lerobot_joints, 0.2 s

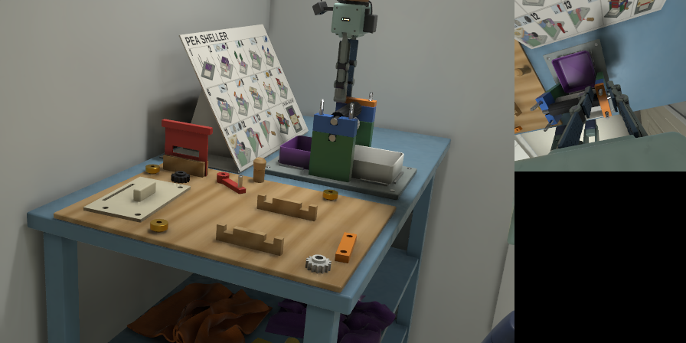R joints 32 33 -6 87 4 60 -40, 471 -320 1023, 0 1 -100, 1 -100 -1, 34. Torso joints 389. Base. Camera 116 995 1262, 36 -88 -31, -91 -40 6
{"j1.pos": 32.4, "j2.pos": 33.2, "j3.pos": -5.5, "j4.pos": 86.7, "j5.pos": 4.2, "j6.pos": 60.5, "j7.pos": -39.6, "grip.pos": 25, "t1.pos": 389.1, "forward.pos": 0.0, "left.pos": 0.0, "turn_left.pos": 0.0}

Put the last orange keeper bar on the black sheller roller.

{"j1.pos": 32.1, "j2.pos": 30.9, "j3.pos": -5.7, "j4.pos": 85.4, "j5.pos": 3.9, "j6.pos": 64.0, "j7.pos": -39.2, "grip.pos": 25, "t1.pos": 389.2, "forward.pos": -0.1, "left.pos": -0.1, "turn_left.pos": 0.0}
